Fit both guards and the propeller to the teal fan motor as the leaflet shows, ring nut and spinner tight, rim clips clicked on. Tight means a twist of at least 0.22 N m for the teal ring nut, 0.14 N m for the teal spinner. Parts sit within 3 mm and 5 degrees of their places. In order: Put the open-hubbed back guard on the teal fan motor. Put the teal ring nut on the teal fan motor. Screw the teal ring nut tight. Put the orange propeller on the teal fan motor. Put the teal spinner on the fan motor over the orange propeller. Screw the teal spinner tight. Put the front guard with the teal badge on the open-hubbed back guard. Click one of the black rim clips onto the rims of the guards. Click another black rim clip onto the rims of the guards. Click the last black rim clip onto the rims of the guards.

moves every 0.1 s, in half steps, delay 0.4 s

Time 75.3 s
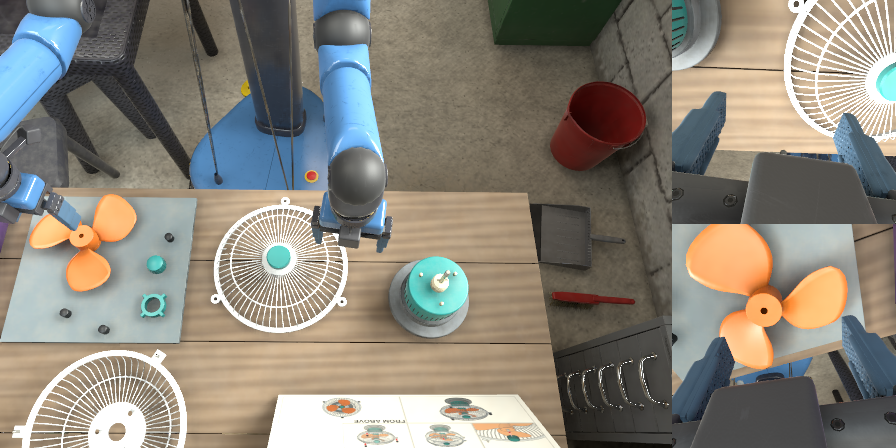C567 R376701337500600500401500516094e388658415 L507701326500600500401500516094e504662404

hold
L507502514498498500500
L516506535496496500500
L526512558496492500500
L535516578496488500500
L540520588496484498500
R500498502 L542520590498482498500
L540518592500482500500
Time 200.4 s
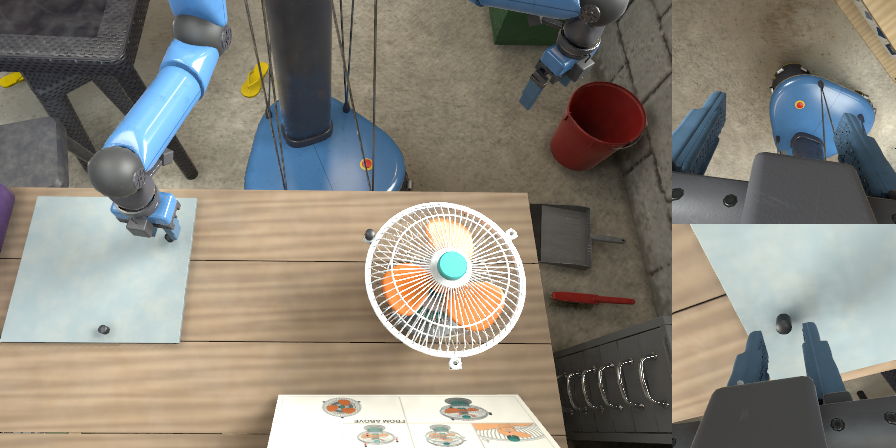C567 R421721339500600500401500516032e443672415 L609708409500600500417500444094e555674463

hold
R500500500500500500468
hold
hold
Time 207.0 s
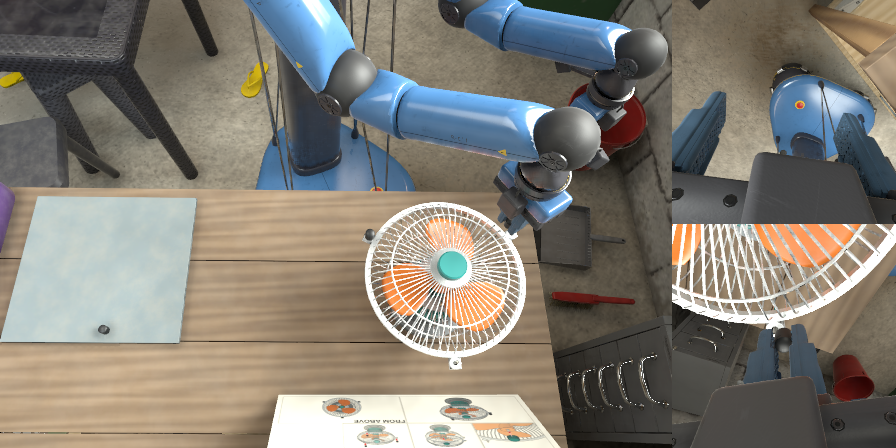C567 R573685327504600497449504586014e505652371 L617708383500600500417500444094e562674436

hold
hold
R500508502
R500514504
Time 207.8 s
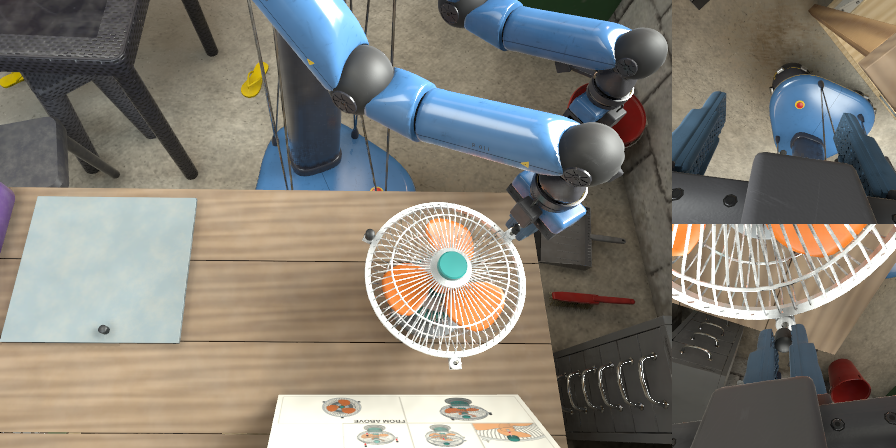C567 R575687326500600500449500586014e510647368 L617708383500600500417500444094e562674436

R500520500
R500524500
hold
hold
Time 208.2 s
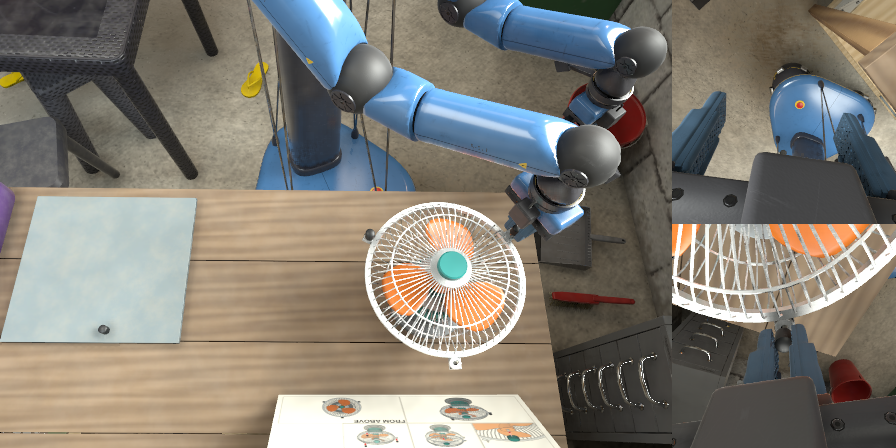C567 R575688326500600500449501586014e510647368 L617708383500600500417500444094e562673436

hold
hold
R502502500
R502498500
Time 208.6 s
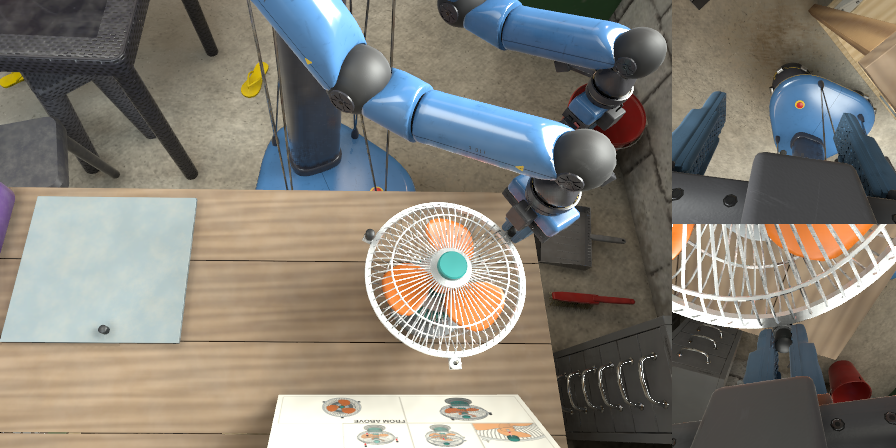C567 R575691326500600500449500586014e509647369 L617708383500600500417500444094e562674436

R502496500
hold
hold
R502496500500498500514
hold
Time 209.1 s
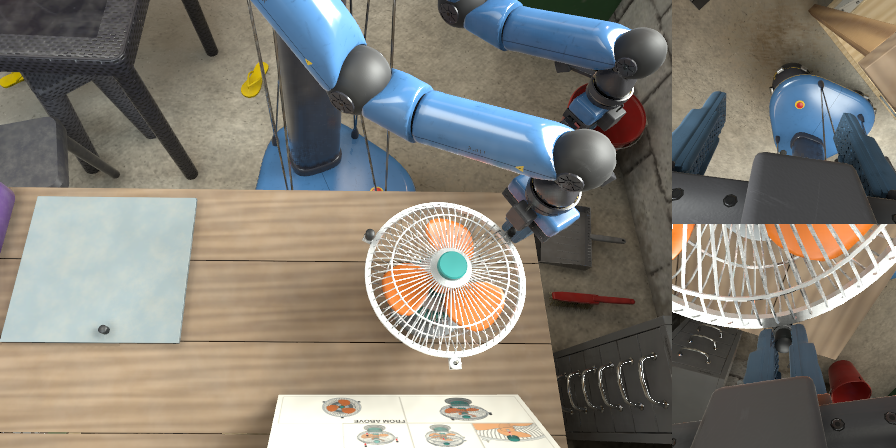C567 R575691326500600500449500586014e509648369 L617708383500600500417500444094e562674436

hold
hold
hold
hold
R500496500
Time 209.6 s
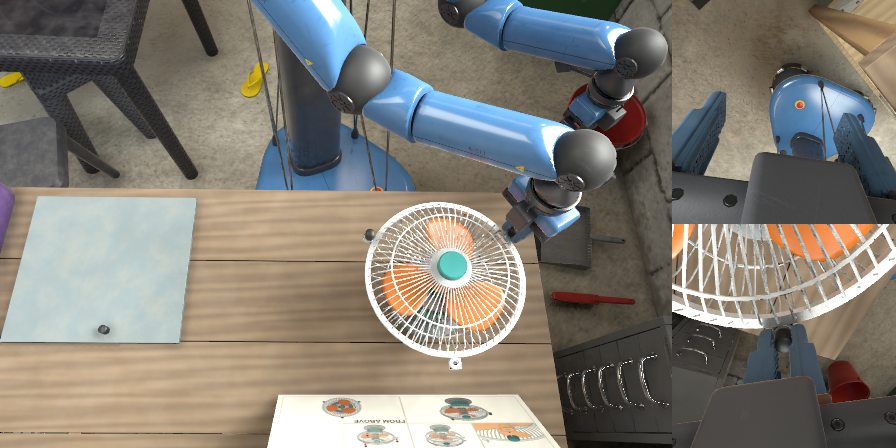C567 R575691326500600500448500586014e509647369 L617708383500600500417500444094e562674436

R502478500
R498460500498500498500
R478452493491500487500
R455454485482498475504
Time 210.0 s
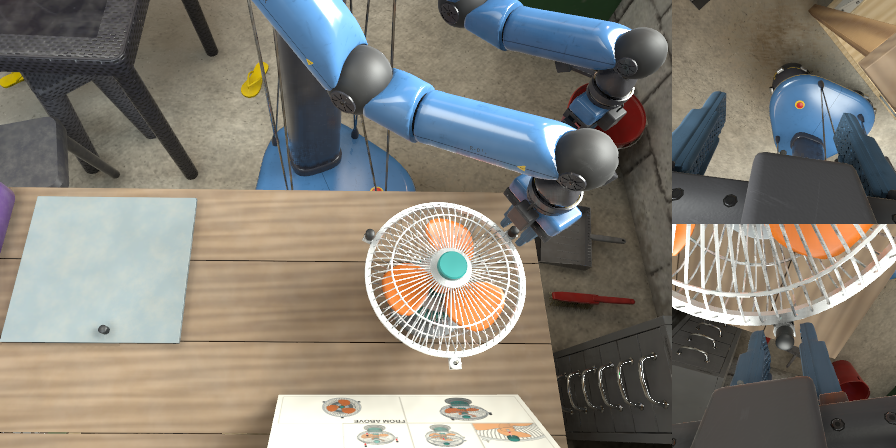C567 R575690326500600500448500586028e509647369 L617708383500600500417500444094e562674436

R430460478478496473500
R412466474478494475500
R404476472479494483500
R400486472481494491500
